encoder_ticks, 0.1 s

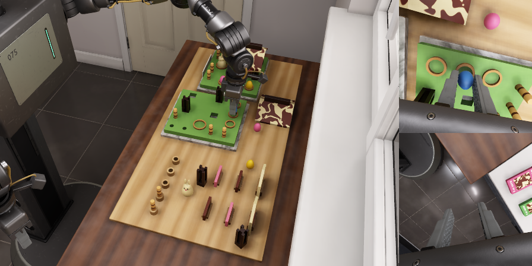R joints 143 67 -130 139 -83 20 -94, 339 -415 210, 0 0 -100, 94 -34 0, 40. L joints 100 21 -121 66 -68 19 -41, 640 280 73, 0 0 -100, 6 -100 0, 24. Torso joints 747. Camera 857 -702 1006, -22 65 -73, 94 33 0
3680,2810,570,3631,1103,2280,984,40,3182,2291,667,2797,1274,2267,1585,24,747

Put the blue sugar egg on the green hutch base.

3680,2811,570,3631,1103,2280,983,40,3180,2294,668,2799,1277,2262,1586,22,747
